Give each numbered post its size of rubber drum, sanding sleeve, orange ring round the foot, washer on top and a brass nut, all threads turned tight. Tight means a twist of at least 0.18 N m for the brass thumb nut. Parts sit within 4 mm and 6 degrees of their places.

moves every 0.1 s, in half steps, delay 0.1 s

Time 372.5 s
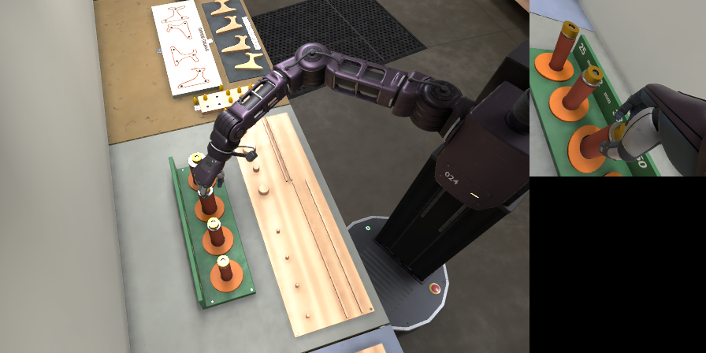C558 R468724371500600499432499427024t513514604i513566606m506537563r492534555l482533550e536667429

R478500519i500498500
R492498515
R499498504
hold
hold
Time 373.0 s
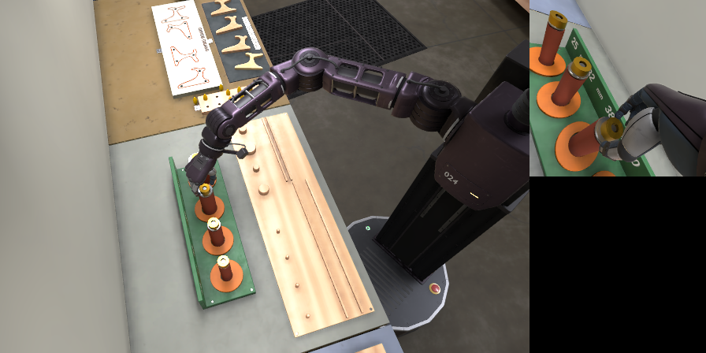C558 R465724374500600499432499427023t513514604i513564606m506537563r492534555l482533550e535667428

Rt500505500i500494500
hold
Ri500494500
Rt500504500i500494500
Ri500499499
Rt500504500
Rt500507498i501489497
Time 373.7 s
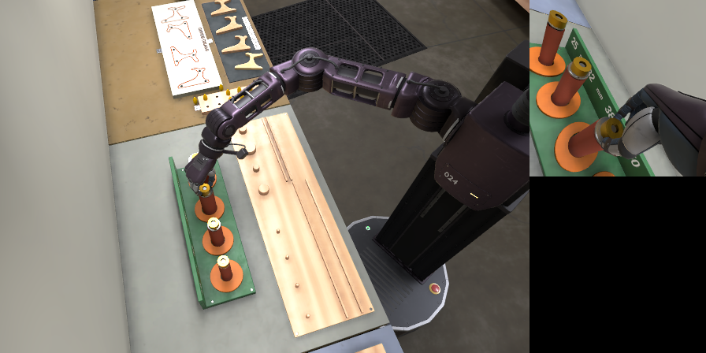C558 R465724374499600499432499427015t513520604i512559605m506537563r492534555l482533550e535667428

Rt502523493i504473491m500500498r500500498l500500498
Rt504535483i507461480m500500497
Rt506539480i509459476r500500498l501500498
R502496501500504500500i509460477m500500497r500500498l501501498
R502496501500516500500r499500498
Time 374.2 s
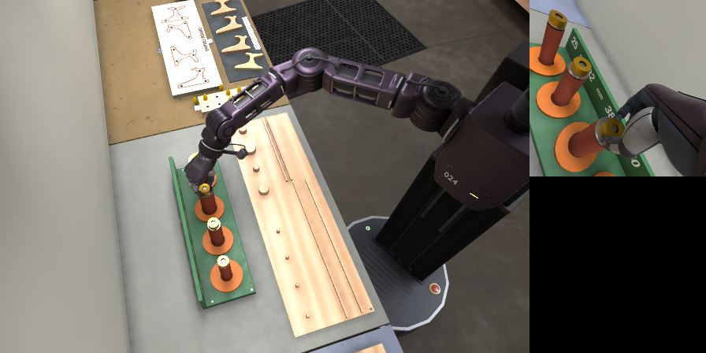C558 R465724374500600499431499427012t512522604i513557605m506537559r492534553l483533548e535667428

R502498499500532500500i508460476m500500497r499500498l500500498
R504498499500540500500r500500498l500500498
R502498499500542500500
R502498499500542500500m500500497r500500498l500500498
R502498499500542500500
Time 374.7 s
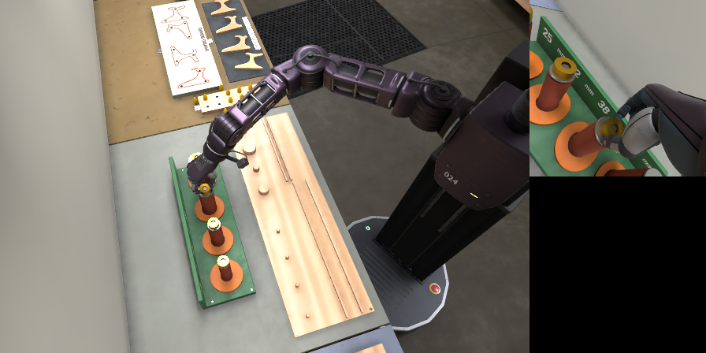C558 R465724374499600499412499453012t512523604i513557605m506537556r492534550l482533545e536666429

R502498499499542498500r500501498l500501498e496492495
R502498499499542498500
R502498499500542500500m500501499
R502498501500544500500
R502498501500544500500t509538479m500501499r499501499l500501499
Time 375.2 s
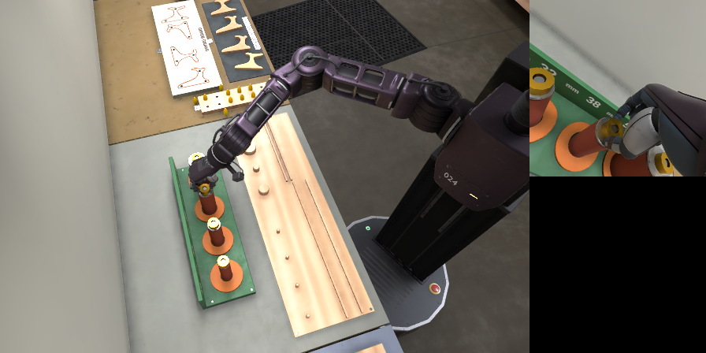C558 R465724374499600499401499488012t509523604i514557605m506537553r492535548l482534543e534665426

R502498501500542500500
R502498501500530500500t512538479
R503496503500522500500
R503496503499516498500
R503498503499516498500t515538479i507461477
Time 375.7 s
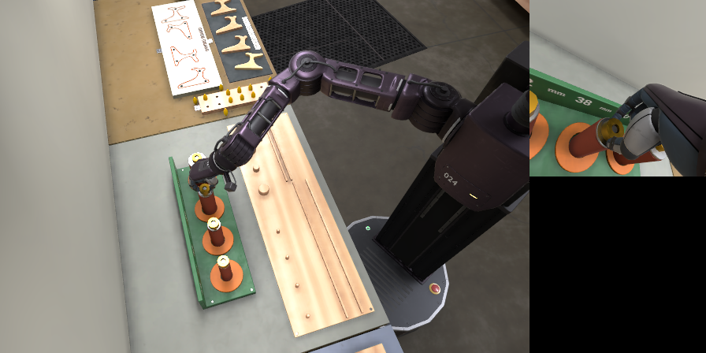C558 R465724374499600498401499512012t506523603i515556605m506538553r491536547l482535542e533665423

R503496503500516500500
R504498501500494500500
hold
R503498503500494500500
hold
